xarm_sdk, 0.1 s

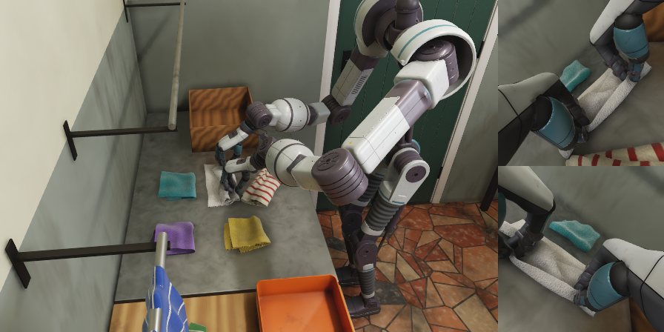R 622 -92 830, 10 1 -100, 99 14 10, 0, tips 20 48 154, 27 68 155, 6 66 154. L 608 56 831, 15 -3 -99, -95 27 -16, 1, tips 20 -44 153, 30 -65 155, 6 -66 154. Base. Camera 666 1351 1913, -7 -79 -60, -100 10 -1
right.set_servo_cartesian([622.2, -91.5, 830.4, 174.3, 0.2, 97.9])
right.set_gripper_position(0)
right.move_thumb(19.9, 47.6, 154.1)
right.move_index(27.3, 67.6, 155.5)
right.move_middle(6.1, 66.1, 154.4)
left.set_servo_cartesian([608.0, 55.9, 830.9, -171.0, 0.6, -105.5])
left.set_gripper_position(10)
left.move_thumb(19.6, -43.7, 153.4)
left.move_index(30.3, -65.4, 154.8)
left.move_middle(6.4, -65.5, 154.1)
base.move(0.0, 0.0, 0.0)

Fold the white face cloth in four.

right.set_servo_cartesian([627.6, -91.9, 846.6, 173.3, 0.2, 98.5])
right.set_gripper_position(3)
right.move_thumb(24.0, 75.4, 144.0)
right.move_index(28.5, 47.7, 147.5)
right.move_middle(6.6, 58.7, 151.0)
left.set_servo_cartesian([616.5, 55.5, 847.7, -171.1, 0.6, -105.0])
left.set_gripper_position(0)
left.move_thumb(23.5, -69.4, 144.0)
left.move_index(29.3, -48.9, 147.4)
left.move_middle(6.8, -57.8, 150.3)
base.move(0.2, 0.0, 0.0)
